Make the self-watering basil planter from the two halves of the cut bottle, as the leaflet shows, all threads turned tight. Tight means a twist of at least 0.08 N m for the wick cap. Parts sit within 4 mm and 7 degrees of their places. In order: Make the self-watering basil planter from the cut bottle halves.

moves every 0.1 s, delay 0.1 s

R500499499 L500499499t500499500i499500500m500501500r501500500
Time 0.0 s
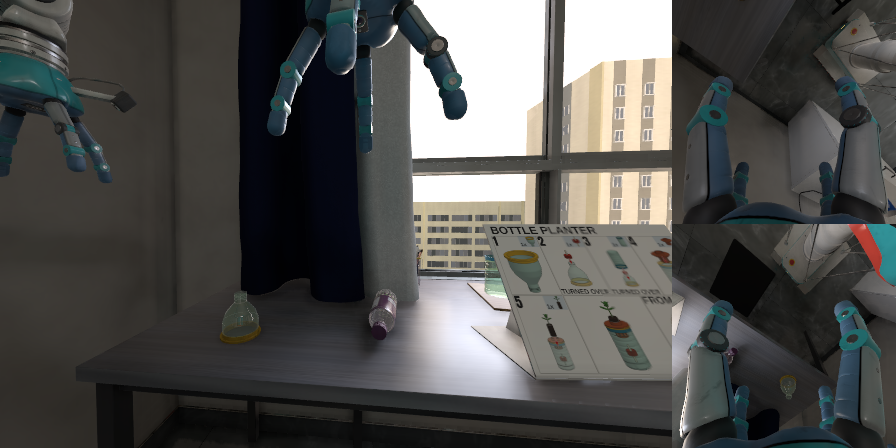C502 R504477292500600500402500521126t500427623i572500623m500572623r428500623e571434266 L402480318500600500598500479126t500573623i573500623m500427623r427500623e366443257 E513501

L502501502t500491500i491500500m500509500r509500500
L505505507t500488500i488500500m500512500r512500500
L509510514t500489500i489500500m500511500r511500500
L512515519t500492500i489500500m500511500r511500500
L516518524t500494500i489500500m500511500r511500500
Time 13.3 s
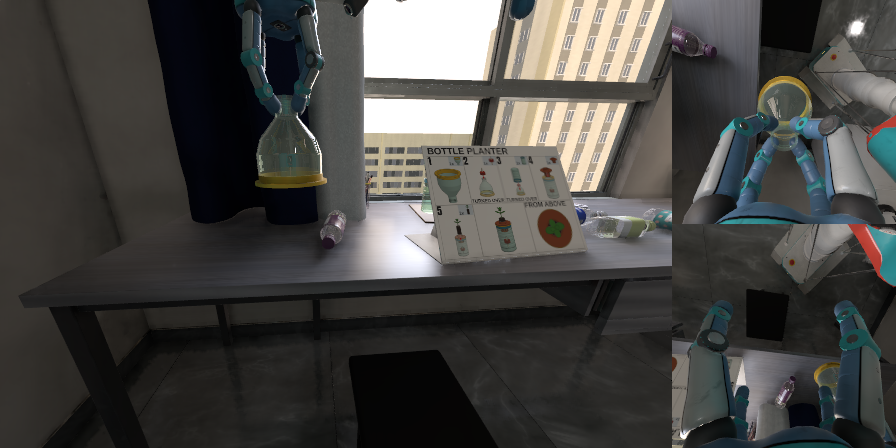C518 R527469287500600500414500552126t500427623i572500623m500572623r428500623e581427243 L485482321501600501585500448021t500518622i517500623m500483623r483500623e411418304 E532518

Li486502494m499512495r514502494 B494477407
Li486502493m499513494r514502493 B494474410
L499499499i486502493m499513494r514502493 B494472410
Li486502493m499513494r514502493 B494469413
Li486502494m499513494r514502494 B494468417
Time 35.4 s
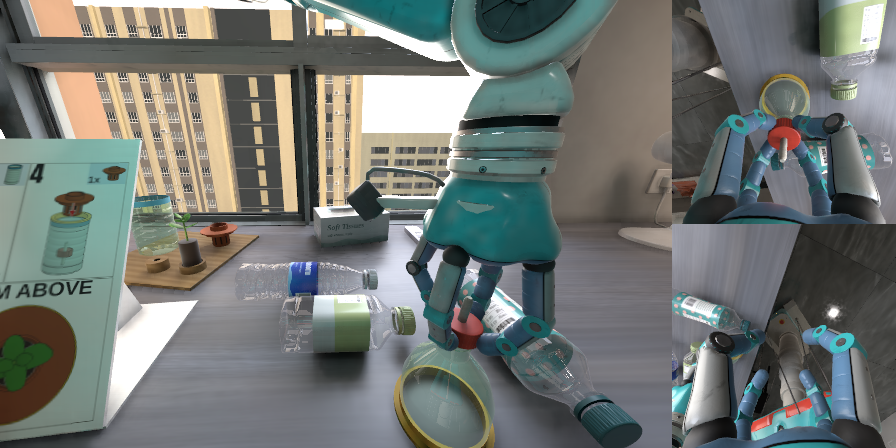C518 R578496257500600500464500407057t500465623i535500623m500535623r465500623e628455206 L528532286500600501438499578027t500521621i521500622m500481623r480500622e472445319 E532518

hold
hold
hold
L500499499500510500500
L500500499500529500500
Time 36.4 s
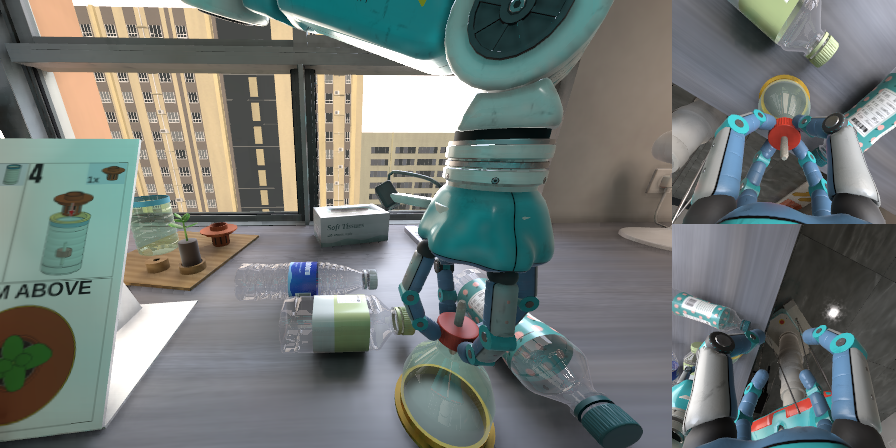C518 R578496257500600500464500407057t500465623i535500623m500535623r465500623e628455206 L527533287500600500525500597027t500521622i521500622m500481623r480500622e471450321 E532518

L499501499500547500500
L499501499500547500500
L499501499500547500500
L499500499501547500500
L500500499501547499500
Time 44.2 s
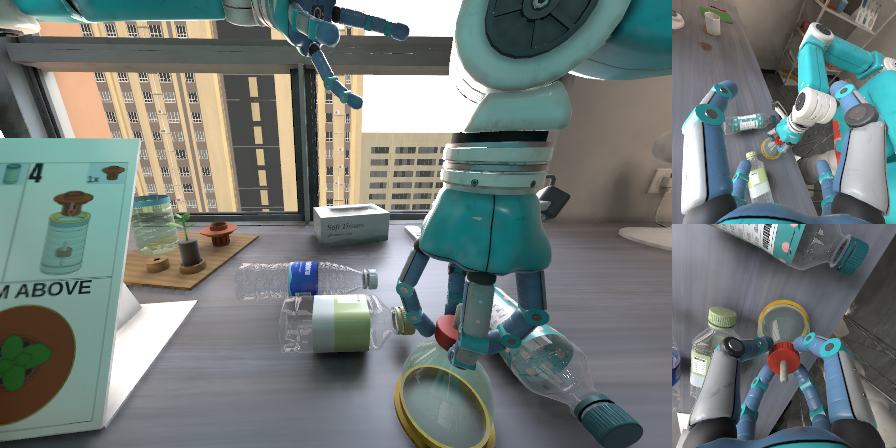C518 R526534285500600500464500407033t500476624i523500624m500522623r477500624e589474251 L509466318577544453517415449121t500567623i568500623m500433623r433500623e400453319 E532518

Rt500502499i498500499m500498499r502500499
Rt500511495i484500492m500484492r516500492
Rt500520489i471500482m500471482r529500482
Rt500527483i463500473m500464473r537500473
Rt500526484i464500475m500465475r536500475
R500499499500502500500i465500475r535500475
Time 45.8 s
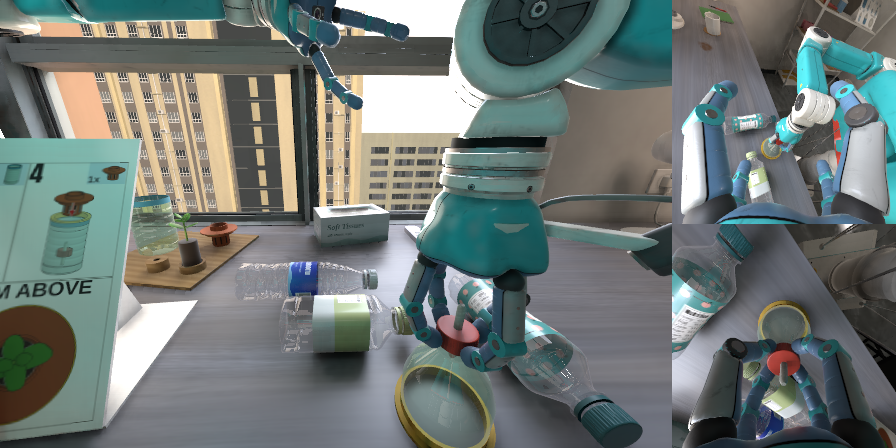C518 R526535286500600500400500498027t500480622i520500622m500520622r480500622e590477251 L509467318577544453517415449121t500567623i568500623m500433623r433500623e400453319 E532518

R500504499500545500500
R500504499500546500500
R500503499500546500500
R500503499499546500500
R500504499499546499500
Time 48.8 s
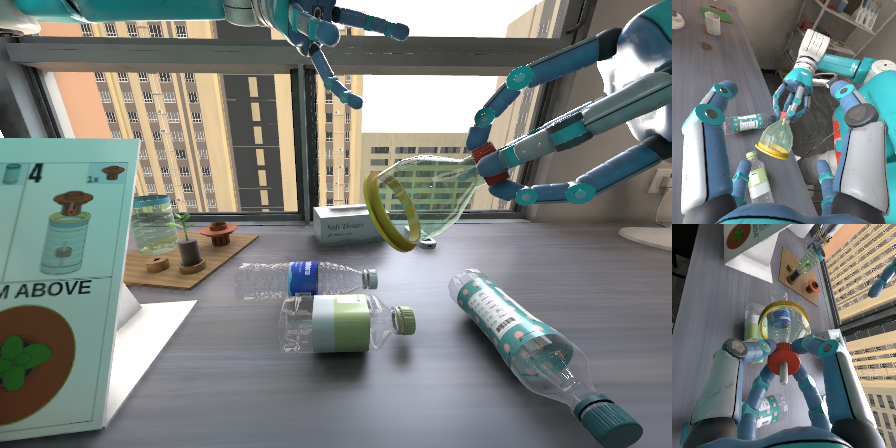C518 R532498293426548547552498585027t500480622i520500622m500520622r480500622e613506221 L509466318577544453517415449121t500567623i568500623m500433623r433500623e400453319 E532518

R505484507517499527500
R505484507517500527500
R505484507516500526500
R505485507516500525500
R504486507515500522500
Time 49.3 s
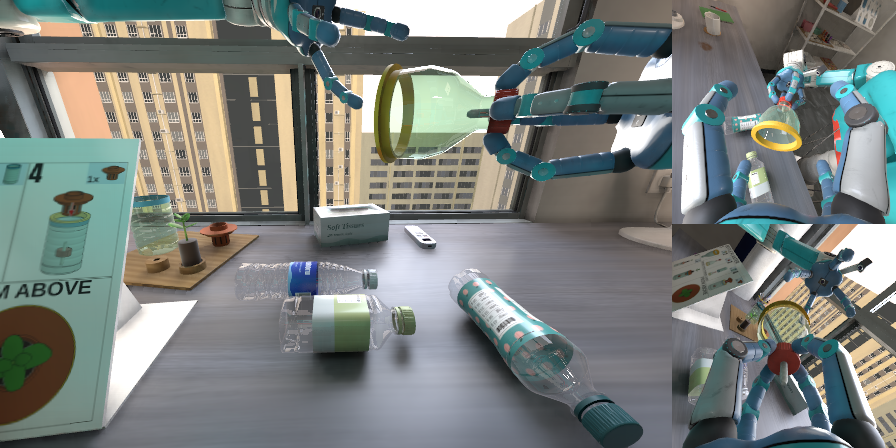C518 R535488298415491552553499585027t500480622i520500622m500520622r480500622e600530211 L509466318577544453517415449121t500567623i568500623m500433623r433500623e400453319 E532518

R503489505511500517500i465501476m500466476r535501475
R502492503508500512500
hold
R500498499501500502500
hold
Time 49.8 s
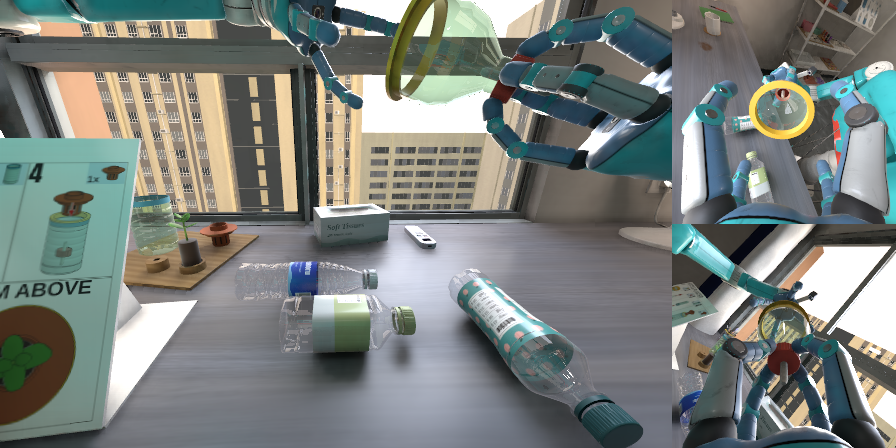C518 R538482301423458548553499585027t500480622i520500622m500520622r480500622e582540212 L509466318577544453517415449121t500567623i568500623m500433623r433500623e400453319 E532518

hold
hold
hold
L505502497t500495500i495500500m500505500r505500500
Ri465501476r535501475 L510505494499500499500
Ri465501476r535501475 L516508491m500505500r505500500
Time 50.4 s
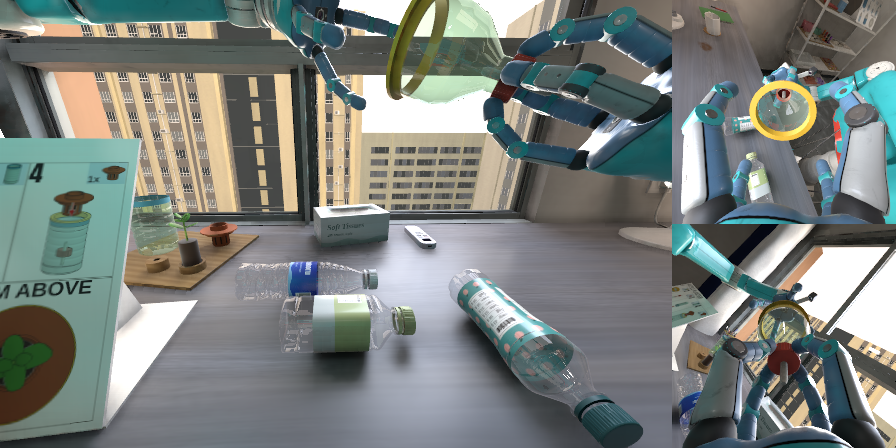C518 R538482300423458548553499585027t500480622i520500622m500520622r480500622e582540212 L510467317577543453517415449117t500565623i565500623m500435623r435500623e401454319 E532518

Ri465501476r535501475 L518509489499500498500t500497500i496500500m500505500r505500500
Ri465501476r535501475 L516508489i496500500m500505500r505500500
Ri465501476r535501475 L511505492t500498500i496500500m500505500r505500500
Ri465501476r535501475 L505501496t500497500i496500500m500505500r505500500
Ri465501476r535501475 L501500498t500497500i495500500m500505500r505500500
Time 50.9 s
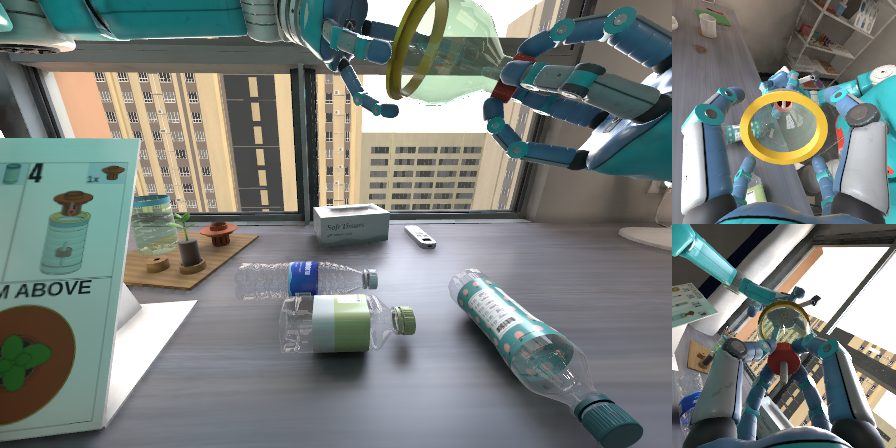C518 R538482300423458548553499585027t500480622i520500622m500520622r480500622e582540212 L518472313577541452515414451105t500560623i559500623m500442623r442500623e406456323 E532518

Ri465501476r535501475 Lt500497500m500505500r505500500
Ri465501476r535501475 Lt500497500i495500500m500505500r505500500
Ri465501476r535501475 Lt500496500i495500500m500505500r505500500
Ri465501476r535501475 Lt500496500i495500500m500505500r505500500
Ri465501476r535501475 Lt500496500i495500500m500505500r505500500
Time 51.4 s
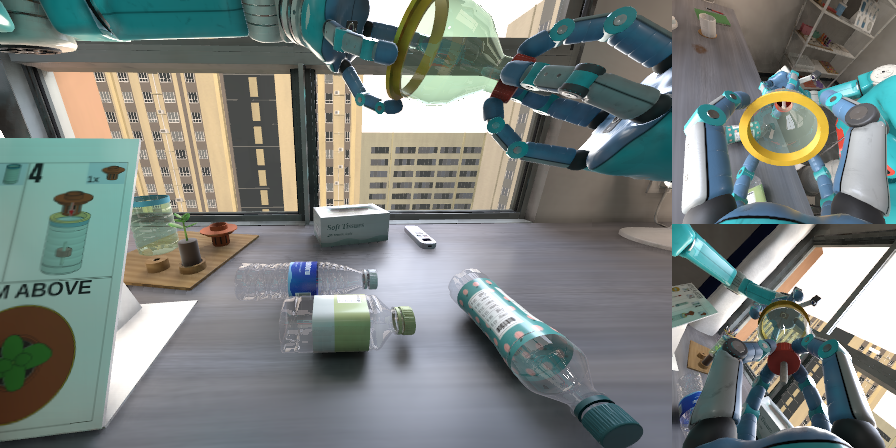C518 R538482300423458548553499585027t500480622i520500622m500520622r480500622e582540212 L518472313577541452515414451093t500555623i553500623m500449623r449500623e406456323 E532518

Ri465501476r535501475 Lt500496500i495500500m500505500r501500500
Ri465502476r535501475 Lt500496500i501500500m500499500
Ri465502476r535502475 Lt500499500i501500500m500499500
Ri465502476r535502475 Lt500497500i494500500m500506500r507500500
Ri465502476r535502475 Lt500495500i489500499m500512499r511500499
Ri465502476r535502475 Li489500500
Ri465502476r535502475 Lr510500500
Rt500519490i472501484m500473484r528501484 Lt500494500i491500500m500509500r509500500
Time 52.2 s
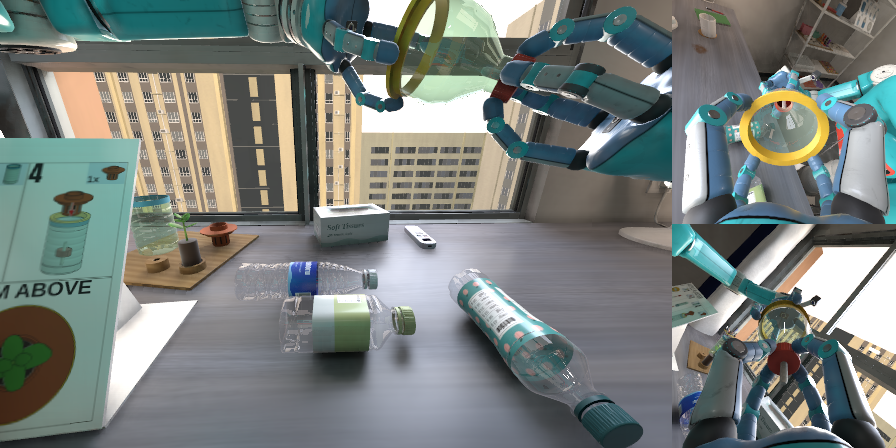C518 R537482300423458548553499585027t500480622i520500622m500520622r480500622e582540212 L518472313577541452515414451086t500552623i550500623m500452623r452500623e406456323 E532518

Rt500507497i490501496m500490496r511501496 L499498499
R500499499t500499500i501500500m500501500r499500500
Rt500498500i502500500m500502500r498500500 L499498500
Rt500497500i503500500m500503500r497500500
R501500499t500496500i503500500m500503500r497500500 L498498500
R502500498t500488500i512500500m500512500r488500500 L496497501
R503501496t500481500i520500500m500520500r480500500 L491494504499499502500
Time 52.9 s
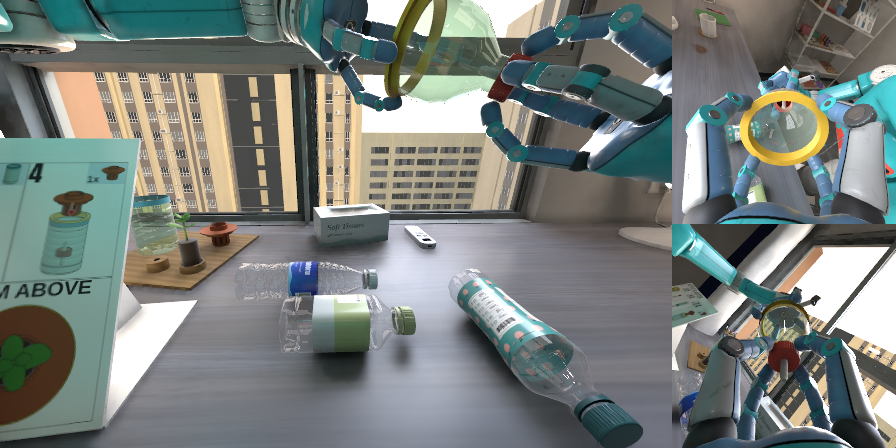C518 R538483300423458548553499585036t500475623i524500623m500524623r476500623e582540212 L518472313577541452515414451086t500551623i550500623m500452623r452500623e406456323 E532518

R504501495t500481500i521500500m500521500r479500500 L485491509498498505500
R507502495t500487500 L476490515497496509500
R509503494 L467491521495494513500
R510504493 L460494526493492517500
R511505492 L456499529492489520500e485487487
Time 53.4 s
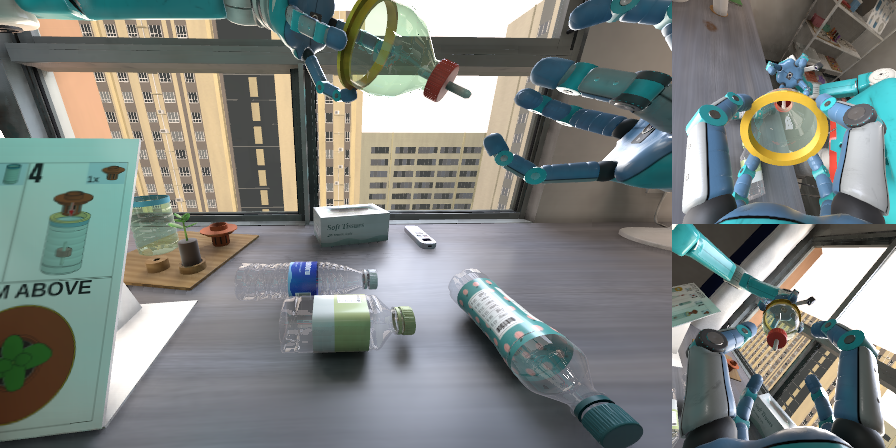C518 R542485298423458548553499585078t500454623i546500623m500545623r454500623e583541209 L505468322573551455533415458086t500551623i550500623m500452623r452500623e400452319 E532518

R510504492 L455502531493487521500e486488487
R508503493 L455504531493487521500
R507502495 L455505531493486520500
R505502497 L455504531494485520500
L455504530495484520500
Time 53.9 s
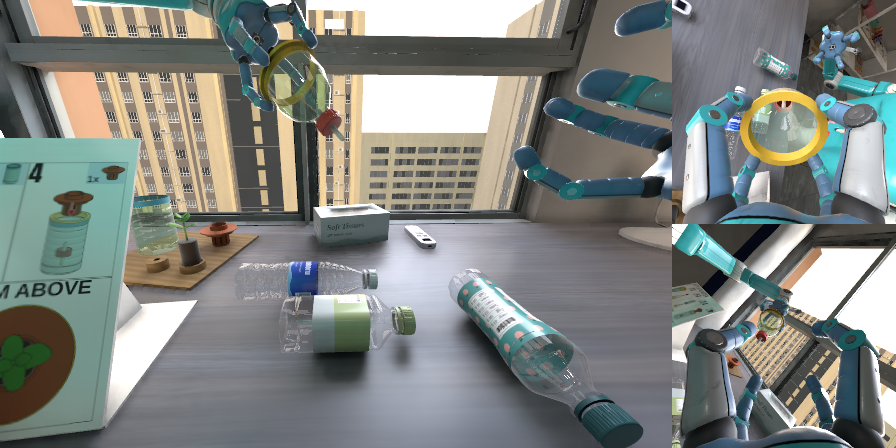C518 R547487295423458548553499585079t500454623i546500623m500546623r454500623e585542205 L479471339560570463570431483086t500551623i550500623m500452623r452500623e393448313 E532518

L455504530496483520500
R500499499 L454505529497483519500
L453505527498483518500
L453505526499482517500
L452505524499482516500e497496496
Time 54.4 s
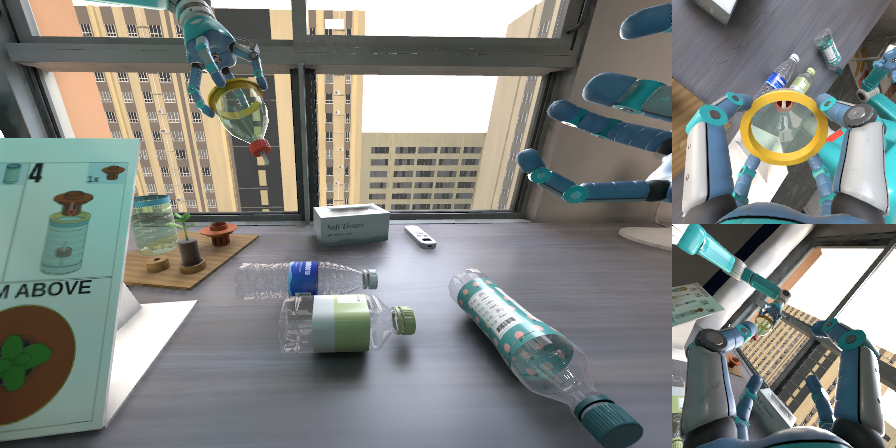C518 R547488295423458548553499585079t500454623i546500623m500546623r454500623e585543204 L453474355542587474591460515086t500551623i550500623m500452623r452500623e391447311 E532518

L451505523500482515500
L450505521501482514500
L449506520501483514500
L449506519501483513500
L449507517502483512500
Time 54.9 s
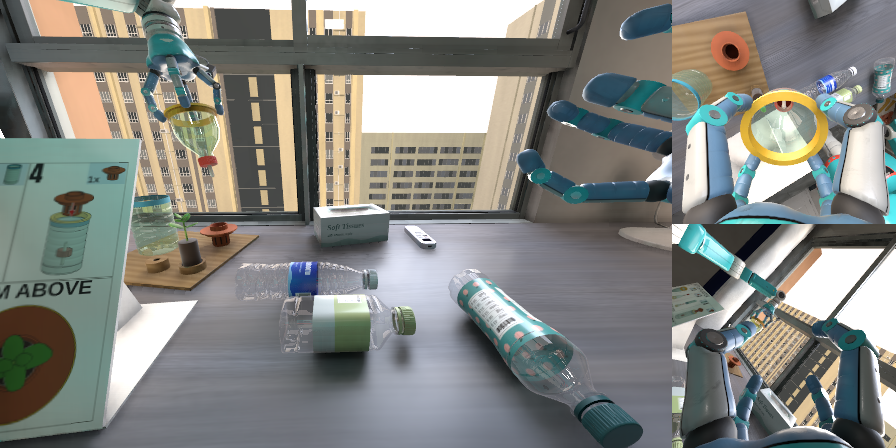C518 R547488295423458548553499585079t500454623i546500623m500546623r454500623e585543204 L422479368523596486586487549086t500551623i550500623m500452623r452500623e389446309 E532518

L447507515503483512500
R499498499 L447506515504483511500
L449506515505483510500t500495500i491499500m499510500r509499500
L453507514505485510500i491499500m499510500r509499500
L460508511504487508500i491499500m499510499r509499499
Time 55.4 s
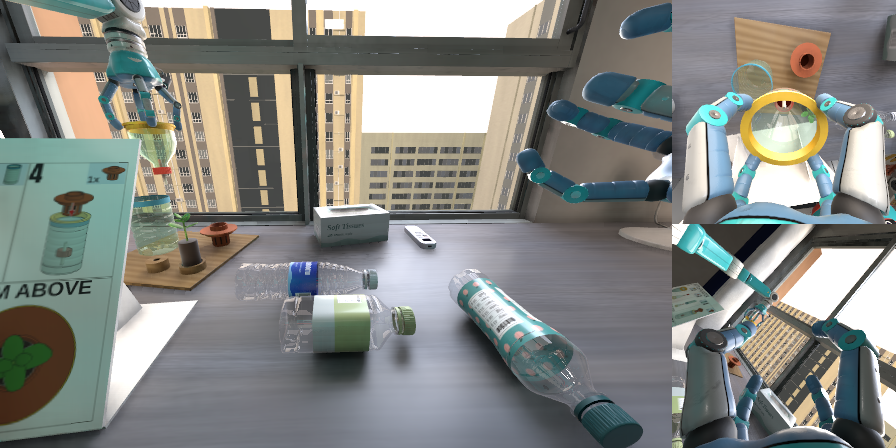C518 R547488295423458548553499585079t500454623i546500623m500546623r454500623e585543204 L394484377506600497568498574086t500551623i550500623m500452623r452500623e387448308 E532518

L471508508503491506500i492499500m499509499r509499499
L482507505502494504500i492499500m499509499r509499499
L492504502i492499500m499509500r508499500
Li492499500m499509500r508499500
Li492499500m499509500r508499500
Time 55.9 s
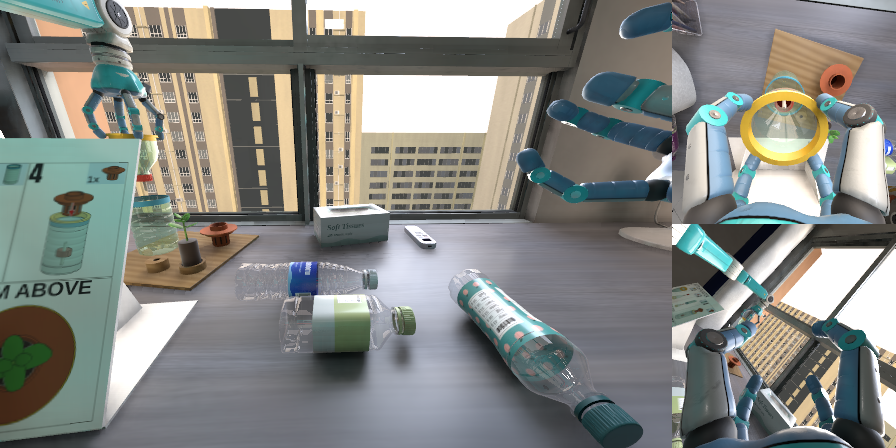C518 R547488295423458548553499585079t500454623i546500623m500546623r454500623e585543204 L385487379500600500560500580086t500551623i550500623m500452623r452500623e387449309 E532518

Li492499500m499510499r509499499
L500500499i492499500m499510499r509499499
L500506498501500500500i492499500m499509499r509499499
L501514497i492499500m499509500r509499500
L501524495502500499500i491499500m499509500r509499500
L501532495i492499500m499509500r509499500
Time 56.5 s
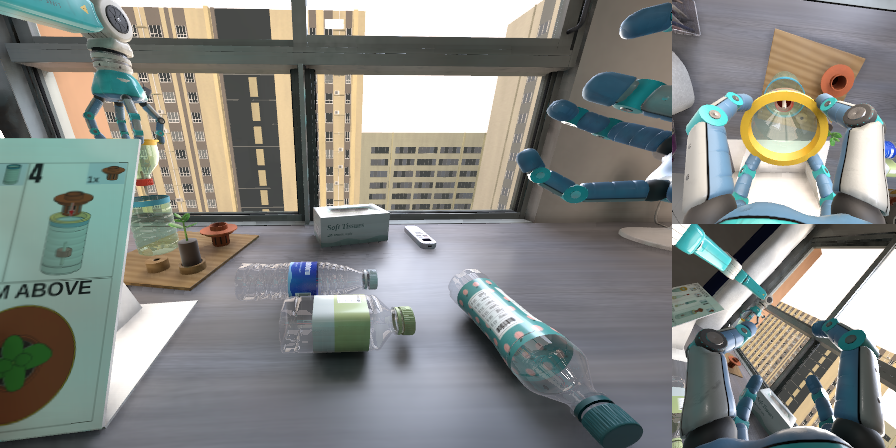C518 R547488295423458548553499585079t500454623i546500623m500546623r454500623e585543204 L385491379500600501560500580085t500551623i550500623m500452623r452500623e385450307 E532518

L500535495501500499500i492499500m499510499r509499500
L501533497501500499500i492499500m499510499r509499500
L500525498i492499500m499510499r509499499
L500517498i492499500m499509499r509499499
L500508499i492499500m499509499r509499499
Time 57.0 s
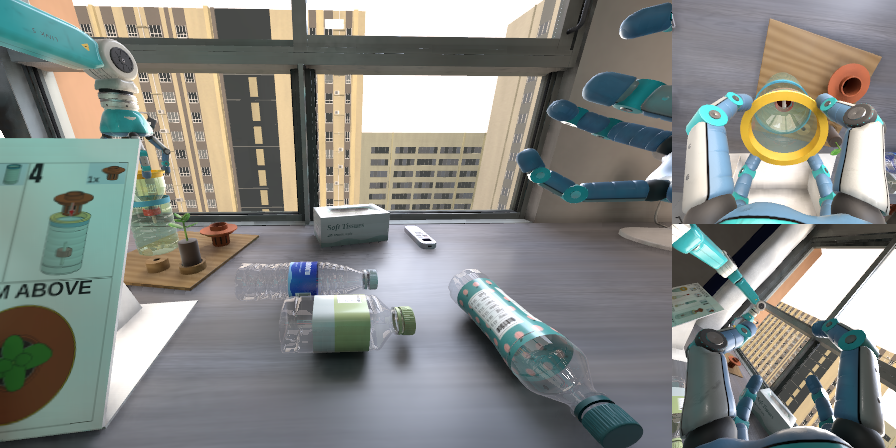C518 R547488295423458548553499585079t500454623i546500623m500546623r454500623e585543204 L386508377500600503560497580085t500551623i550500623m500452623r452500623e381452303 E532518

Li492499500m499509500r509499500
Li492499500m499509500r509499500
Li492499500m499509500r509499500
L500499500i492499500m499510500r509499500
L499503500i492499500m499510499r509499499
L498508500i492499500m499510499r509499499
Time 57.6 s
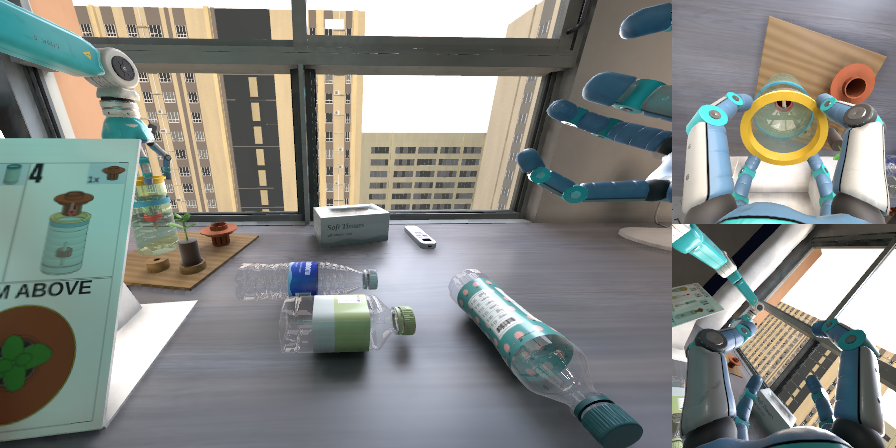C518 R547488294423458548553499585079t500454623i546500623m500546623r454500623e585543204 L386511377501600503560497580086t500551623i550500623m500452623r452500623e381453303 E532518

L498511500i492499500m499510499r509499499
L499513500i492499500m499509500r509499500
L500513499i492499500m499509500r509499500e502499502
L500513499i492499500m499509500r509499500
L500509500i492499500m499510499r509499499
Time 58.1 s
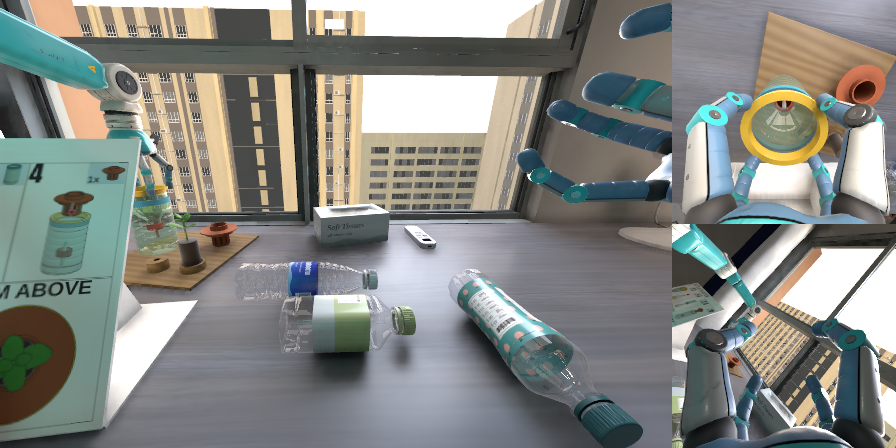C518 R547488295423458548553499585079t500454623i546500623m500546623r454500623e585543204 L385518378500600503560497580086t500551623i550500623m500452623r452500623e382453305 E532518

L499508499i492499500m499510499r509499499
Li492499500m499510499r509499499
Li492499500m499509500r509499500
Li492499500m499509500r509499500
Li492499500m499509500r509499500
Lt500496500i494499500m499507500r507499500
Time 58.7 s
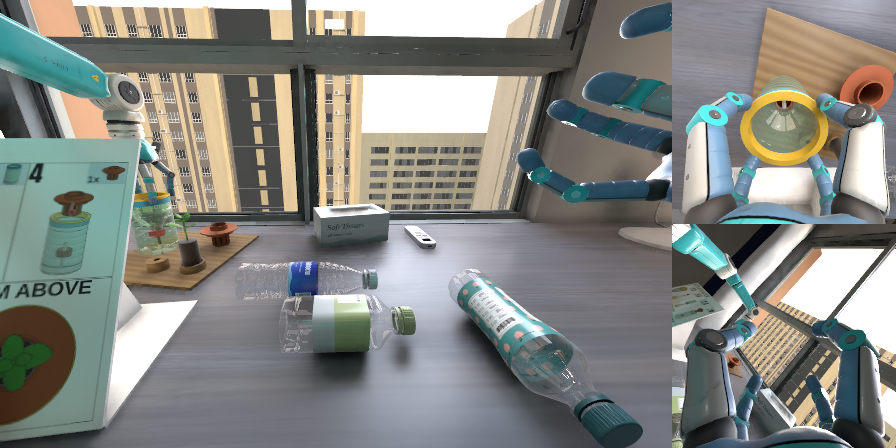C518 R547488295423458548553499585079t500454623i546500623m500546623r454500623e585543204 L385521378500600503560497580086t500551623i550500623m500452623r452500623e382454305 E532518

Lt500499500i498500500m500503500r502500500
Lt500501500i501500500m500499500r499500500
Lt500502500i502500500m500498500r498500500
L500498499t500503500i503500500m500497500r497500500
Lt500505500i504500500m500496500r496500500
Lt500508500i509500500m500489500r489500500
Li507500500
Lr493500500
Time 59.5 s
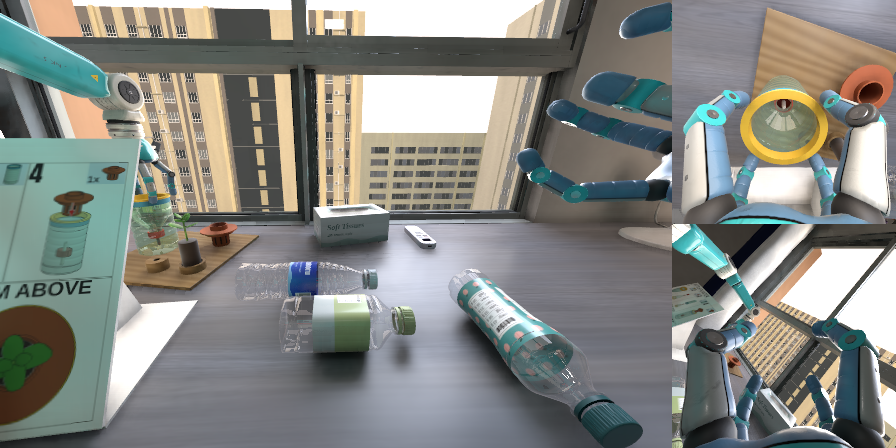C518 R547488294423458548553499585079t500454623i546500623m500546623r454500623e585543204 L385521378500600503560497580101t500559623i557500623m500444624r444500623e382454305 E532518

Lt500501500
hold
L499497500t500491500i496500500m500503500r503500500
L500489500t500486500i488500500m500511500r511500500
L504481501m500511500r511500500
L518480504i488500500m500511500r511500500
